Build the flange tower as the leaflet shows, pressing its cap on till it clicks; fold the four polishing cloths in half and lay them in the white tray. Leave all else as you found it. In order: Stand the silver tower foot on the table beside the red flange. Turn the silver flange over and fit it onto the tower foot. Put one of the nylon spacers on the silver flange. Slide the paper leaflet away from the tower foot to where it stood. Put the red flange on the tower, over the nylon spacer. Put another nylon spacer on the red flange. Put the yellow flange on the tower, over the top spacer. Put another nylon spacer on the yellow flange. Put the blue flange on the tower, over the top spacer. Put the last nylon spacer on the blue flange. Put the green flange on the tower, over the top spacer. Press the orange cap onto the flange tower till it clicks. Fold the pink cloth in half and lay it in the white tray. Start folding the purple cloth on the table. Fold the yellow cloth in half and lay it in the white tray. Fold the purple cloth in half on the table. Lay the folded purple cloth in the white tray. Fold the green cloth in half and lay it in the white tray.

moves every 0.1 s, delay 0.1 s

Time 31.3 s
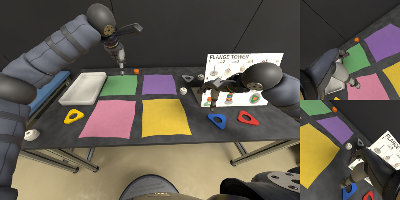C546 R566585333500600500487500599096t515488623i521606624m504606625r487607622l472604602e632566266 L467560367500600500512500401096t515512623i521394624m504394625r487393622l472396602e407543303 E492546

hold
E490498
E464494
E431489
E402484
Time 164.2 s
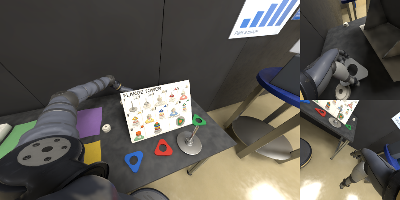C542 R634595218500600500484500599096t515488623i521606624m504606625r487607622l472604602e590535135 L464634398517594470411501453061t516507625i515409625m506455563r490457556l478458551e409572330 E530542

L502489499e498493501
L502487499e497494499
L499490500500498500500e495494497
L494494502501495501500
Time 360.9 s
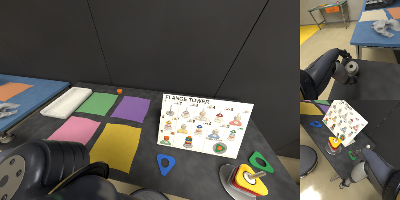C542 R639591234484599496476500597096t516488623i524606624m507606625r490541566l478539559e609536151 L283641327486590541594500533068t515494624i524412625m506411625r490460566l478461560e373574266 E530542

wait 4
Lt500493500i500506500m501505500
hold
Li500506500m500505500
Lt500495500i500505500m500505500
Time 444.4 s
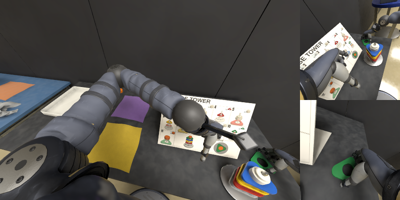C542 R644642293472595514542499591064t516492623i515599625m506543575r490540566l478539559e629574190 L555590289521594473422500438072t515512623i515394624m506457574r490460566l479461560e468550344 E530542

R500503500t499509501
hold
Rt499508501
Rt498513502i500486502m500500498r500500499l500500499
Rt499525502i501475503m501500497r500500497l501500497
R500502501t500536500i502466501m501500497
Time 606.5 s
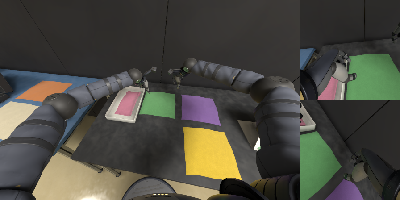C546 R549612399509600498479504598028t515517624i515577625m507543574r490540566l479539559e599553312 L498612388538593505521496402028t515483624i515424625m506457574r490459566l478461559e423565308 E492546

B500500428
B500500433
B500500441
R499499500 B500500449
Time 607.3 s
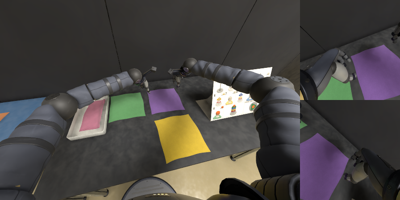C546 R549612399509600498479504598028t515517624i515577625m507543574r490540566l479539559e599553312 L498612388537593505521496402028t515483624i515424625m506457574r490459566l478461559e423565308 E492546

R497500500 L497499500
hold
L499500500
hold
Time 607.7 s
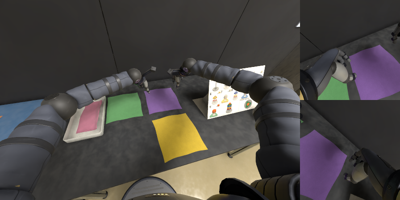C546 R548612399509600498479504598028t515517624i515577625m507543574r490540566l479539559e598553313 L497612388538593505521496402028t515483624i515424625m506457574r490459566l478461559e423565308 E492546

hold
R501507499 L501507499
R501516499 L501516500
R503525499500501500500 L502525500
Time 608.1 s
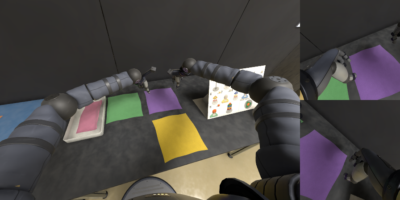C546 R548613399509600498479504598028t515517624i515577625m507543574r490540566l479539559e598554313 L497613388538593505521497402028t515483624i515424625m506457574r490459566l478461559e423566308 E492546

R504531499 L503531500500501500500
R504533498 L504533499
R503532498 L504532499
R502527498501501499500 L503528499e507512498
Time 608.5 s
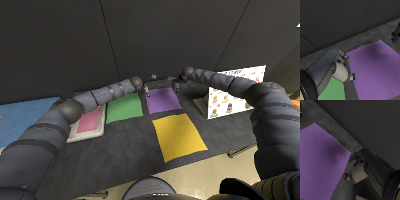C546 R550626398509600498480504598028t515517624i515577625m507543574r490540566l479539559e598560312 L498626388538593504520496402028t515483624i515424625m506457574r490459566l478461559e425573307 E492546

R502523498 L501523499e505507499
R501518499 L500517500e504507499
R501514500e497503501 L500513500
R500508500 L500509500
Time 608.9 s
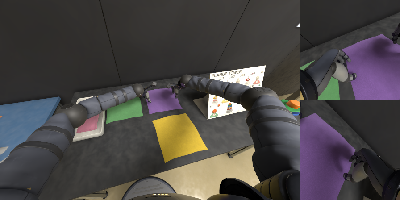C546 R550636398510600498481504598028t515517624i515577625m507543574r490540566l479539559e597564312 L499636387538593504520496402028t515483624i515424625m506457574r490459566l478461559e428577306 E492546

R500505500 L500506499
hold
hold
hold
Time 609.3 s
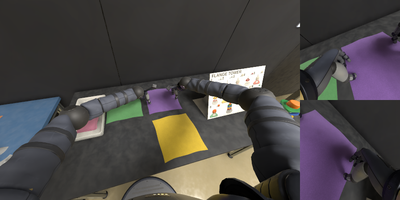C546 R551639398510600498480503598028t515517624i515577625m507543574r490540566l479539559e596565313 L499639387538593504520496402028t515483624i515424625m506457574r490459566l478461559e429579305 E492546

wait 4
L500501500
R500501499 L500502500
R500502499 L500503500
L500503500
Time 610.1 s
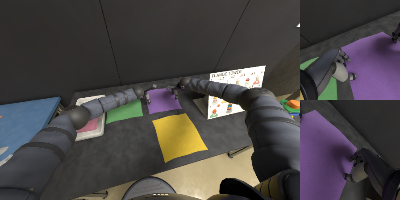C546 R550640398510600499480503598028t515517624i515577625m507543574r490540566l479539559e596565313 L499640387538593504520497402028t515483624i515424625m506457574r490459566l478461559e429579305 E492546

R500501500 L500503500
R500502500
L500504499
R500502500
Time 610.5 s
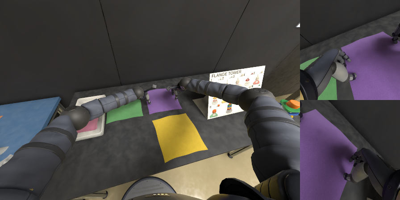C546 R551640398510600499480503598028t515517624i515576625m507543574r490540566l479539559e596566313 L499640388538593505520497402028t515483624i515424625m506457574r490459566l478461559e429579306 E492546

Li500499501
hold
R500503501t500505500i500495500 Lt500494500i500504500
Li500505500
Rt500505500
R501503499499500500500t500504500i500495500 Lt500496500i500505500
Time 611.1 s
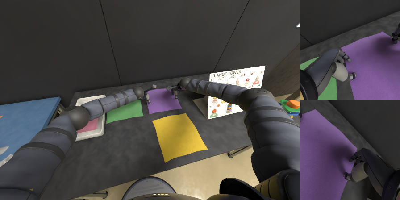C546 R550640398509600499480503598024t515520624i514575625m507543574r490540566l479539559e596566313 L499640388538592505520498402024t515479624i515425625m506457574r490459566l478461559e429579306 E492546

Rt500504500i501495500 Lt500496500i500506500
Ri501494500 Lt500496500
Rt500504500 L501505499t500496500i500507500
Rt500504500i501493500 Lt500496500i500508499
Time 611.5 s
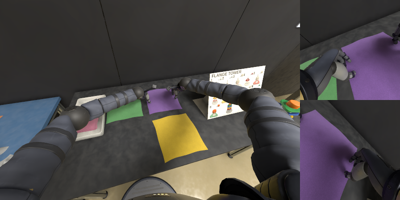C546 R551640398509600499480503598019t515525624i514575626m507543574r490540566l479539559e596566313 L499640388538592506520498402018t515475624i515426626m506457574r490459566l478461559e429579306 E492546

Ri501492499 L501505498t500496500i500508499
Rt500504500 Lt500496500i500509499
Ri501491499 Lt500496500i500508499
Rt500503500i500493500 Lt500496500
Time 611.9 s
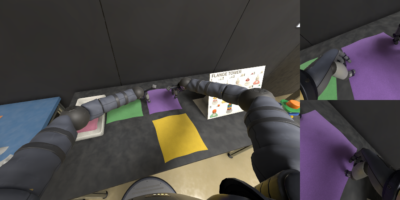C546 R551640398509600499480502598014t515529624i515572626m507543574r490540566l479539559e596566313 L499640388538592506520498402013t515470624i515428626m506457574r490459566l478461559e429579306 E492546

Rt500503500 Lt500496500i500509499
Rt500503500i501492499 Lt500496500
R501503499t500503500i501490499 Lt500496500
Rt500503500i501490499 Lt500496500i501509499
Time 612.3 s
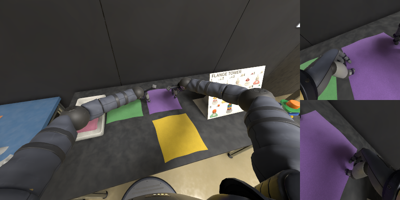C546 R550640398509600499480502598009t515533624i514571626m507543574r490540566l479539559e596566313 L499640388538592506520498402007t515465624i515430626m506457574r490459566l478461559e429579306 E492546

Rt500503500i501491499 Lt500496500
Rt499503500i501491499 L501505497t500496500i501509499
Rt499504500i501491499 Lt500496500i501509499
Rt500504500 Lt499496500i500509499
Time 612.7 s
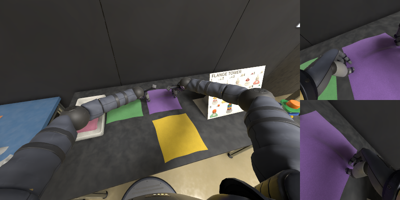C546 R551640398509600499480503598002t515536624i515564626m507543574r490540566l479539559e596566313 L499640388538592506520498402001t515461625i516433626m506457574r490459566l478461559e429579306 E492546

Rt500504500i501491499 Lt499495500i500509499
Rt500504500i501492499 Lt500495500i501510499
Rt500504500i501492499 Li501510499
Rt500506500 Lt500497500i501511499
